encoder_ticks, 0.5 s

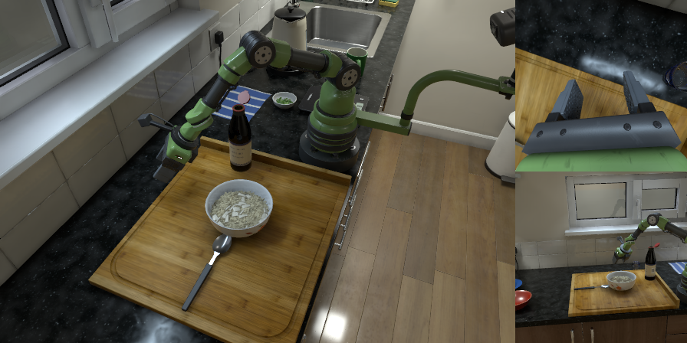R joints 43 60 80 -71 14 -100, 333 -354 101, 28 -53 -80, -88 -47 -1, 61. Camera 901 149 756, -67 -29 -68, -39 92 0
2535,2734,2957,1238,2206,908,61

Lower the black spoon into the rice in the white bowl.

2426,2764,2907,1052,2082,1041,51
